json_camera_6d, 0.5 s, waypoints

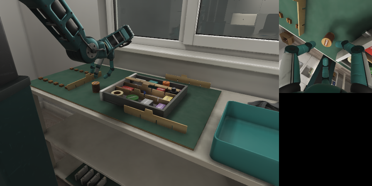R -211 -97 892, -38 90 22, 80 44 -41, 63, tips 0 -40 153, 35 20 153, -34 20 153. Base. Camera 407, 1 -90 -43
{"arm": {"position": [-0.211, -0.097, 0.892], "rotation": [0.461, -0.016, 0.887, 0.800, 0.440, -0.407], "gripper": 0.063, "thumb": [0.000, -0.040, 0.153], "index": [0.035, 0.020, 0.153], "middle": [-0.034, 0.020, 0.153]}, "base": [0.000, 0.000, 0.000]}

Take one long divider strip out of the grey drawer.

{"arm": {"position": [-0.169, -0.110, 0.906], "rotation": [0.552, -0.029, 0.833, 0.766, 0.413, -0.493], "gripper": 0.046, "thumb": [0.000, -0.030, 0.151], "index": [0.024, 0.014, 0.150], "middle": [-0.023, 0.013, 0.150]}, "base": [0.000, 0.000, 0.000]}
